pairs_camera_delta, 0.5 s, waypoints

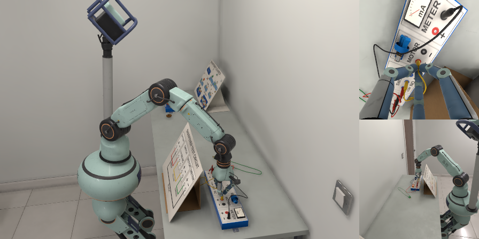R 191 328 1452, 1 89 46, -100 5 -6, 4, tips 0 -12 146, 8 4 147, -9 4 146. Base. Camera 1054, -4 -88 -47

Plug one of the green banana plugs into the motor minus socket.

position x=+0 y=+0 z=+0 grip=+11 thumb thumb_x=+0 thumb_y=-8 thumb_z=+0 index index_x=+3 index_y=+3 index_z=+0 middle middle_x=-3 middle_y=+3 middle_z=+0 | base forward=+0 left=+0 turn_left=+0.0
